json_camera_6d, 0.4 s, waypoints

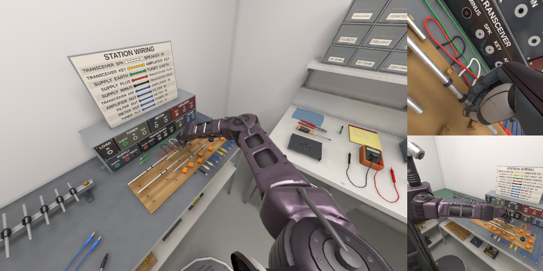R -110 54 781, 16 59 79, -76 -43 48, 4, tips 13 32 105, 20 48 106, 5 48 105, -8 34 52, -17 33 46. Base. Head -28 42. Camera 1460, 0 -74 -67
{"arm": {"position": [-0.110, 0.054, 0.781], "rotation": [-0.625, 0.679, -0.384, -0.764, -0.433, 0.478], "gripper": 0.004, "thumb": [0.013, 0.032, 0.105], "index": [0.020, 0.048, 0.106], "middle": [0.005, 0.048, 0.105], "ring": [-0.008, 0.034, 0.052], "little": [-0.017, 0.033, 0.046]}, "base": [0.000, 0.000, 0.000], "head": [-0.490, 0.734]}

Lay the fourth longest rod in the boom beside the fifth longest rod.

{"arm": {"position": [-0.110, 0.045, 0.774], "rotation": [-0.626, 0.679, -0.385, -0.764, -0.433, 0.479], "gripper": 0.000, "thumb": [0.014, 0.040, 0.102], "index": [0.019, 0.043, 0.104], "middle": [0.005, 0.045, 0.104], "ring": [-0.008, 0.035, 0.048], "little": [-0.018, 0.034, 0.044]}, "base": [0.000, 0.000, 0.000], "head": [-0.487, 0.734]}
